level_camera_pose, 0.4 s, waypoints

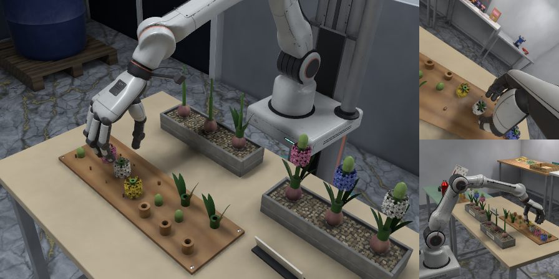R -203 675 900, 0 100 1, -76 1 -65, 56, tips 21 28 176, 30 105 178, 6 105 178, -18 106 173, -39 109 155. Base. Camera 764, 2 58 81, 100 -3 0
R449669475500600501424501435056t500500500i500500500m500500500r500500500l500500500 B500500500

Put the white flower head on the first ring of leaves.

R449672473500600501424501435056
